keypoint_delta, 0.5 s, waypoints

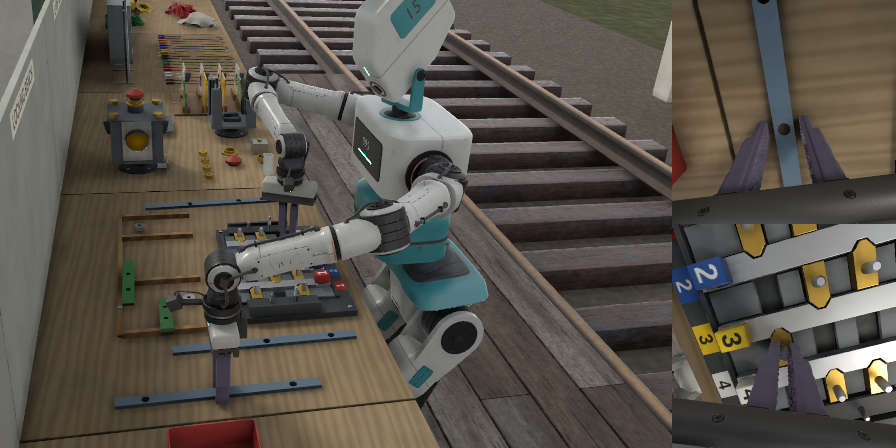R -60 906 1710, 0 100 0, -99 0 15, 11. L -153 940 1161, -1 100 0, -25 0 97, 38. Base. Camera 953, 3 44 90, 100 -7 0

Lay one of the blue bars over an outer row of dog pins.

R500501500511500498488500502 L500500500509500463491500537 B500500500
